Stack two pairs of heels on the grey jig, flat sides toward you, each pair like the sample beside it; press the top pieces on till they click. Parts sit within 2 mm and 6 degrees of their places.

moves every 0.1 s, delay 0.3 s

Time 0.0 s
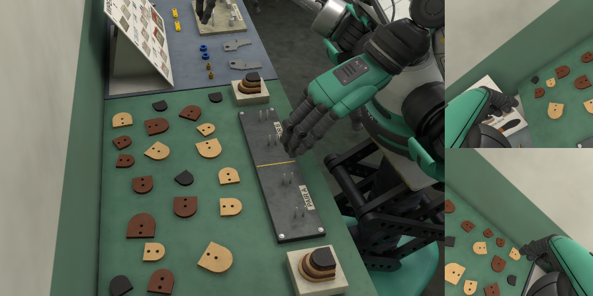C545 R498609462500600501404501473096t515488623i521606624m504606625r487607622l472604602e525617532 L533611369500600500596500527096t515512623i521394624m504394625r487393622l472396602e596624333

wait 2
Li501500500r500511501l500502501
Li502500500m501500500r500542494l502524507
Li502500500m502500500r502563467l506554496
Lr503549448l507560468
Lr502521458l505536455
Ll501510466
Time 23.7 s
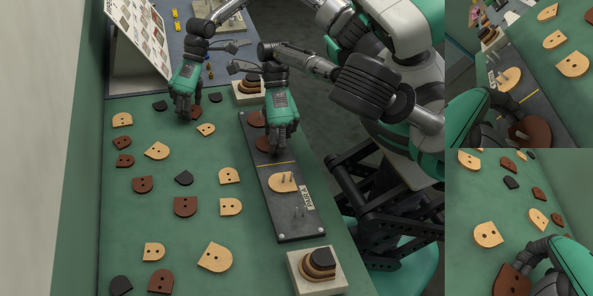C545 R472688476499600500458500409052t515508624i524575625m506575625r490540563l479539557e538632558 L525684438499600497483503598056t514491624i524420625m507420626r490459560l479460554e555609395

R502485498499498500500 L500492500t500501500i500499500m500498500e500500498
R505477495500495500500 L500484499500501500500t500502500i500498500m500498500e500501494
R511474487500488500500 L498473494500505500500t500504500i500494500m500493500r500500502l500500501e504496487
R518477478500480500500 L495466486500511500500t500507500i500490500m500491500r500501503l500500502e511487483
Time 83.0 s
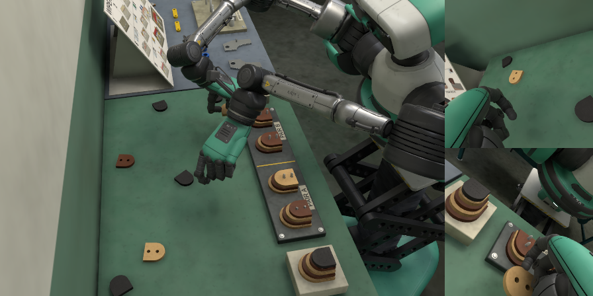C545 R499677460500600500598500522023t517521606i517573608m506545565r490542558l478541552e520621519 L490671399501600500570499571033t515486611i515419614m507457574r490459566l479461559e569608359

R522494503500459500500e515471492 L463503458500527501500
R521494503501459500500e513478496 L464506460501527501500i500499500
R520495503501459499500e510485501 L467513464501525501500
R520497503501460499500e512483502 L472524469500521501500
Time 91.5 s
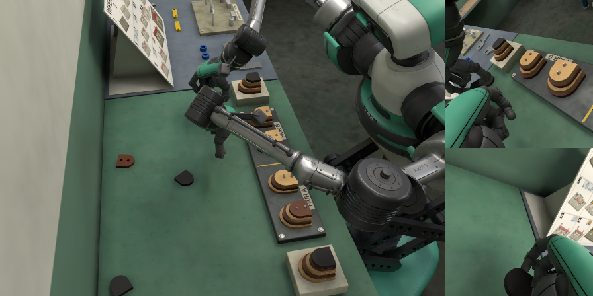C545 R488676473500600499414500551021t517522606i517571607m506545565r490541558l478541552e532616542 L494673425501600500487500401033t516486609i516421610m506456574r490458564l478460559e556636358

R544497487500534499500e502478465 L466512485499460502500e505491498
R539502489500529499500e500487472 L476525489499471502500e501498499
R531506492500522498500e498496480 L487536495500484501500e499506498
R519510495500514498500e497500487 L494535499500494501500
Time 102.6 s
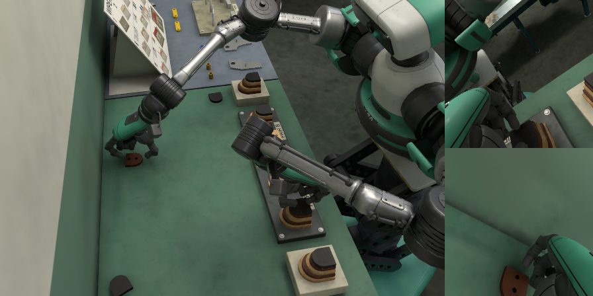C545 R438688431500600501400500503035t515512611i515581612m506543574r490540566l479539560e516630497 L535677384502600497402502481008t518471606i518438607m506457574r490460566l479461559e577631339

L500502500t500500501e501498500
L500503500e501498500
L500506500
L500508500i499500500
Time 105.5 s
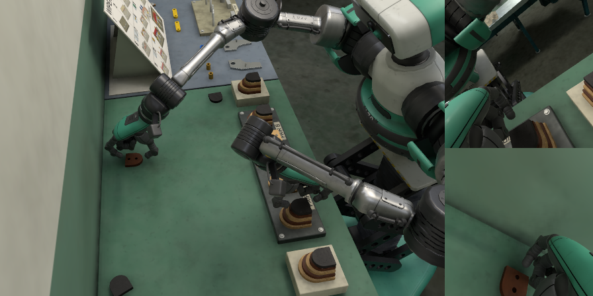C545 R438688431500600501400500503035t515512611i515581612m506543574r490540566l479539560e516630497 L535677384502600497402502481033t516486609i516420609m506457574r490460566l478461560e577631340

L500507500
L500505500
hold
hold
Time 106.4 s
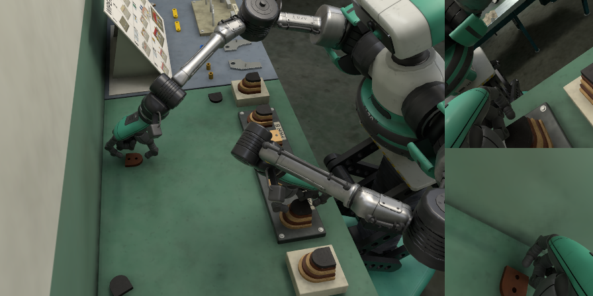C545 R438688431500600501400500503035t515512611i515581612m506543574r490540566l479539560e516630497 L535681384502600497402502481033t516486609i516420609m506457574r490460566l478461560e576632339

Lt500496500i500505500
Li500505500
Lt500502500i500501500
Lt500500499i501503498m500500499r500500499l501500499
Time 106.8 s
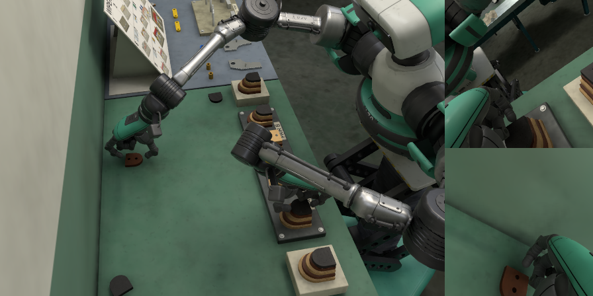C545 R438688431500600501400500503035t515512611i515581612m506543574r490540566l479539560e516630497 L535681384502600497402502481024t516481607i517426608m506457574r490460566l478461560e576632339

Lt500498499i501504498m500500497r500500497l501500497
Lt500497499
L500500500t500496499i500505499m500500497r500500497l500500497
Lm500500497r500500497
Lm500500497r500500497l500500498
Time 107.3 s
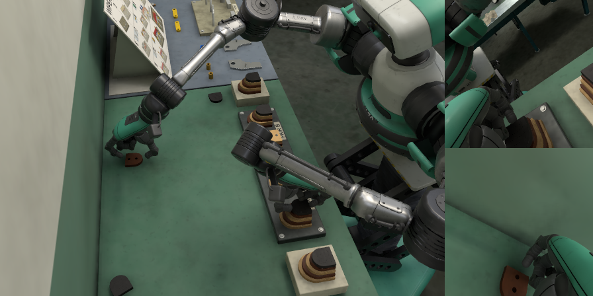C545 R438688431500600501400500503035t515512611i515581612m506543574r490540566l479539560e516630497 L535681384502600497402502481022t516479606i517428607m506457572r490460564l479461558e577632339

Li501505499m500500497r500500497l501499498
Lm500500497r500499498l501499498
hold
L501499500m500499498r500499499l500499498
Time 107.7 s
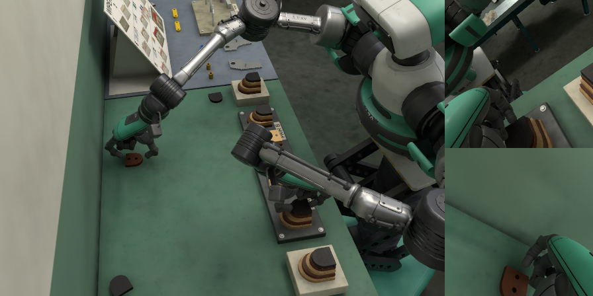C545 R438688431500600501400500503035t515512611i515581612m506543574r490540566l479539560e516630497 L535681384502600497402502481021t516478606i517428608m506456568r490460560l479461555e577632339

L501497500
L500496500
Lm500500499r499499499
hold
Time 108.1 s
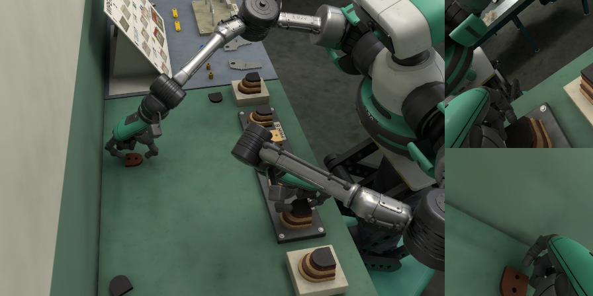C545 R438688431500600501400500503035t515512611i515581612m506543574r490540566l479539560e516630497 L535681384502600497402502481021t516479606i517429608m506456565r490459559l479459553e577632339

hold
R499506500500493500500t501503496i501497496
R498512501500487501500t501505496i501495496
R498512502500490501500
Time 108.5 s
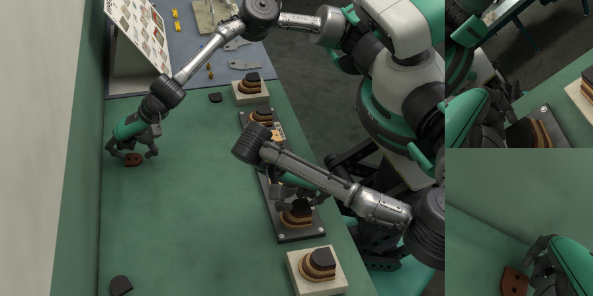C545 R438688431500600501400500503035t515512611i515581612m506543574r490540566l479539560e516630497 L535680384502600497402502481021t516478606i517429608m506456564r490458558l479459552e577632339

R500508501t501505499i501496499
R501504499t501505499
R500502500t501505500i501495500
Rt500499500i500499500
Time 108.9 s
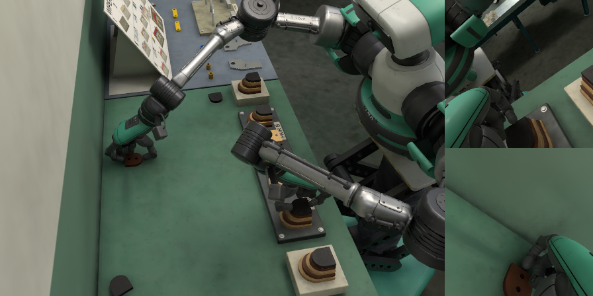C545 R437692432499600501400500491028t516517607i516577608m506543574r490540566l479539560e515632500 L535680384502600497402502481021t517478606i517429608m506456564r490458558l479459552e577632339

Rt500500499i500497499m500500499r500500499l500500499
Rt500502499i500496499m500500497r500500497l500500497
Rt500503499i500497499
R501501500t500504500i500497500m500500497r500500497l501500497
Rm500500497r500500497
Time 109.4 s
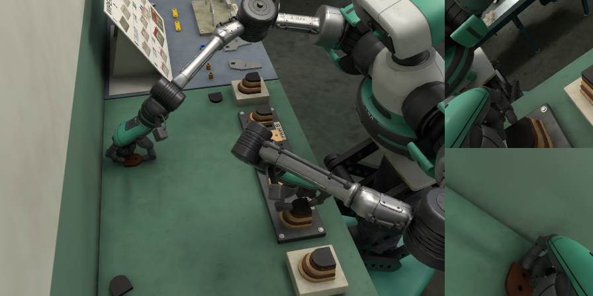C545 R437693432499600501400499491025t516519606i517574607m506543574r490540566l479539560e515632500 L535680384502600497402502481021t516478606i517429608m506456564r490458558l479459552e576632339

R501500500m500500497r500500497l500500498 Lt500498499i500504498
R501496500i500496499m500500497r500500497l500500498 Lt500499500i500501500
R501490500 L501497500t500501500i500499500
R504481501500501500500t501504499i501495499m500500497r500501498l500501498 L501490500t500502500i500499500e501494501
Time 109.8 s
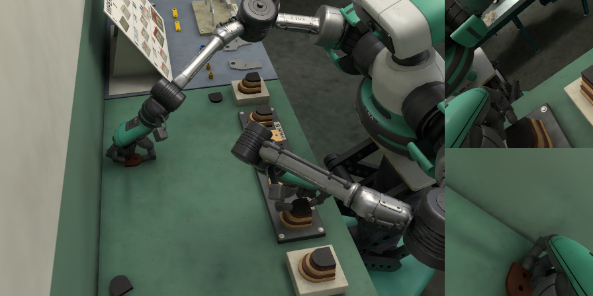C545 R437693432499600501400499491024t516520606i516574607m506544570r490540562l479539556e515632500 L535680384502600497402502481021t516478606i517429608m506456564r490458558l479459552e576632339

R510476501500504500500 L499482500500498500500t500503500i500497500e502487502
R524476500500510500500 L492475497500489501500t499505501i499495500m500501502r500500502l500501502e501485503
R539480500500516500500t500504499m500501499r499501499l500501499 L483472493500479501500t499509507i499490506m500501506r500502503
R551484500500523500500e504484504 L474479488500469501500t499512513i499487514m500501507r501503504l500502505e501492502
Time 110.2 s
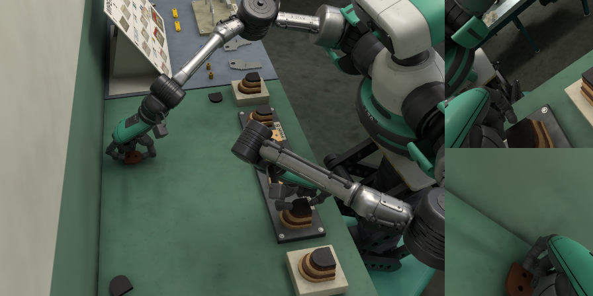C545 R438689432500600501400500492024t516520607i516574607m506544566r490540559l479540554e515631501 L535678384502600497402502481023t516479606i517428608m506456564r490458558l479459552e577631339

R558492500500527499500e509478496 L468491486500462501500t499514515i499485515m500500506r500502503e500498500
R558495498500530499500 L463497484500458502500t501517510i500485509m500500504r500500502l501501504e500500500
R557496498501531500500 L463499484500456502500t501516504i500489503r500500502e500501499
R556495496501532499500 L463498484499456502500i500491499r500500502e503501498
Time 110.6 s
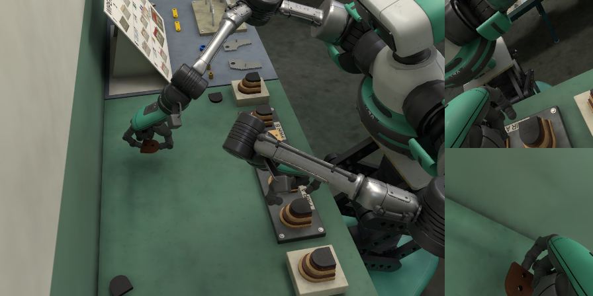C545 R453681432499600500401499513024t517520606i517573607m506544564r490541558l478541552e518622504 L529668381502600497411501455038t515489614i515416616m506457570r490460561l478460555e577626341

R554496496501533499500 L464499484499456502500t499505499l500500501e502500498
R551496494501534499500 L464500484498457501500r500499501
R548496493501535499500 L463499484498457501500i500497499r500499501
R545497492501536499500e510498470 L463500485498456502500r500499501e504497497
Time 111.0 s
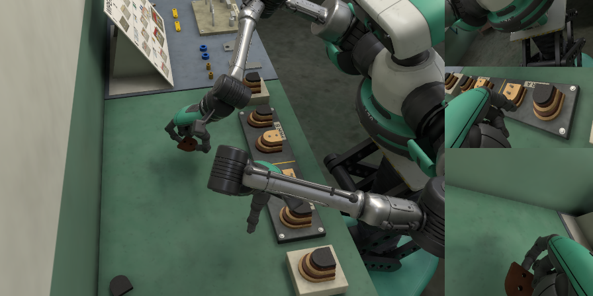C545 R476679431498600500416499554024t517520606i517573607m506545564r490542558l478541552e522614498 L513667375502600498453499412067t516509624i515398625m506457574r490461564l479461559e577627341

R542497491500536499500e513495470 L463500484498456502500e504494498
R539496490500537499500e508502474 L463499484498456501500r500500501e503494502
R537495489500538499500e505507477 L463499485498457501500e499492504
R534496488500539499500e508504479 L462500485498457501500e497490505
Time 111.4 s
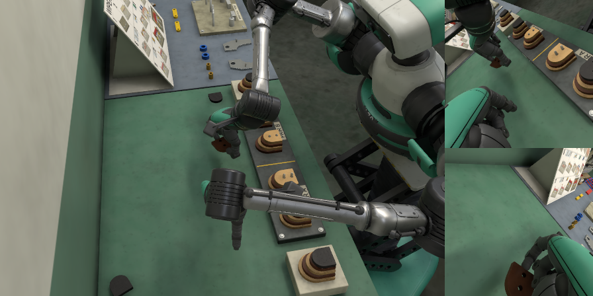C545 R496677428498600501452498588024t517520606i517573607m506545564r490542558l478541552e525613486 L498667368504600497514496401068t515511623i515399625m506457574r490460565l479461559e578626340

R532497487500540499500e509501481 L462500485498456501500e494489509
R529496486500540499500 L462499484498456501500e489489513
R527496485500541499500e497512493 L463499485498456500500e484492517
R523496484499542499500e489520500 L462500485498456500500
